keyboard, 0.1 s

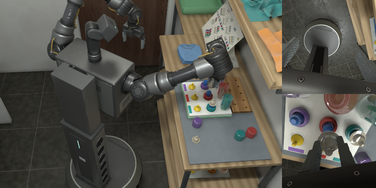R 434 1300 1182, 0 100 -1, 57 -1 -82, 30. L -17 1173 1376, 0 100 0, 85 0 -52, 110. Base. Camera 1458, 2 76 64, 100 -2 0

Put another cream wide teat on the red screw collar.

R> f12 x5
